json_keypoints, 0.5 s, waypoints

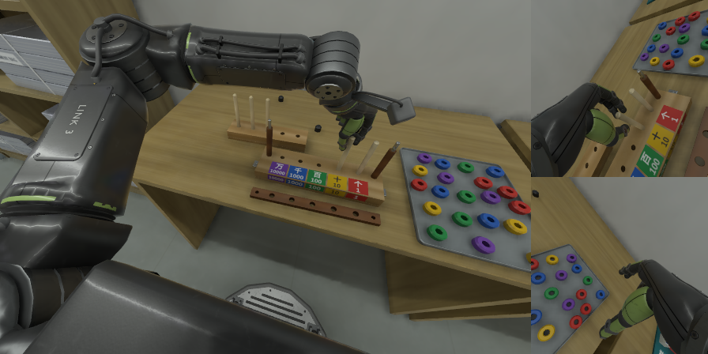R 538 -501 1013, 1 0 -100, 94 35 1, 96, tips 15 -12 123, 23 106 124, 6 106 125, -10 40 66, -21 39 60. L 476 -69 928, 7 -5 -100, -82 57 -8, 18, tips 14 -30 124, 24 -65 125, 6 -62 125, -10 -42 58, -22 -41 53. Base. Camera 95 19 1224, 60 18 -78, 29 -96 0
{"right": {"points": [536.3, -500.8, 1133.4, 483.6, -520.8, 1012.6, 592.3, -480.4, 1014.1], "thumb": [15.2, -12.3, 123.0], "index": [23.2, 105.5, 124.3], "middle": [6.2, 106.3, 125.3], "ring": [-9.6, 39.9, 66.5], "little": [-21.4, 39.4, 59.9]}, "left": {"points": [467.8, -62.9, 1047.9, 460.0, -57.6, 926.8, 491.4, -79.6, 929.9], "thumb": [14.4, -29.7, 123.8], "index": [23.7, -64.6, 125.1], "middle": [6.0, -61.9, 124.8], "ring": [-9.9, -41.8, 58.0], "little": [-22.0, -40.5, 52.8]}, "base": [0.0, 0.0, 0.000]}

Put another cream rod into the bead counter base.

{"right": {"points": [535.9, -500.8, 1133.6, 483.2, -520.9, 1012.8, 591.9, -480.5, 1014.4], "thumb": [14.9, -12.0, 123.1], "index": [22.6, 105.7, 124.2], "middle": [5.5, 106.3, 125.3], "ring": [-9.6, 39.9, 67.0], "little": [-21.3, 39.5, 59.9]}, "left": {"points": [493.9, -6.7, 1105.3, 484.7, -0.4, 984.0, 519.4, -23.6, 987.4], "thumb": [15.4, -28.6, 123.7], "index": [23.7, -65.4, 125.0], "middle": [6.0, -65.7, 124.9], "ring": [-9.9, -40.8, 64.2], "little": [-21.6, -39.8, 58.0]}}
